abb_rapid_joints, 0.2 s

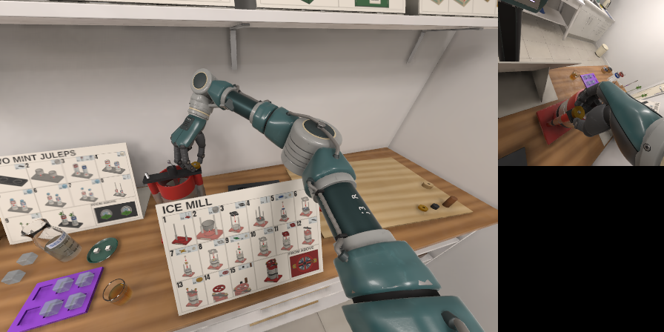R joints 99 12 -83 50 129 -101 -82, 572 35 269, -1 0 -100, -63 77 0, 20, tips 13 30 124, 25 65 125, 5 65 125, -10 43 56, -22 41 51. Torso joints 635. Base. Head -14 37. Camera 139 -23 570, 77 -20 -61, -25 -97 0
MoveAbsJ [99.5,11.8,-82.7,50.1,129.0,-100.7,-82.2], vmax, fine, tool0;
g_MoveTo 20.2;
Set_thumb [13.0,29.7,123.9];
Set_index [25.2,64.9,125.1];
Set_middle [5.0,64.9,125.5];
Set_ring [-9.8,42.7,55.6];
Set_little [-21.9,41.4,50.6];
Set_torso [635.0];
Set_base [0.0,0.0,0.0];
Set_head [-14.3,37.2];

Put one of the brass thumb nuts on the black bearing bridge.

MoveAbsJ [100.8,21.8,-85.3,67.0,127.0,-81.7,-57.7], vmax, fine, tool0;
g_MoveTo 5.2;
Set_thumb [16.4,49.2,117.7];
Set_index [23.5,56.8,123.0];
Set_middle [5.1,55.1,122.1];
Set_ring [-10.0,42.5,56.2];
Set_little [-21.3,40.9,51.1];
Set_base [0.0,-0.1,0.0];
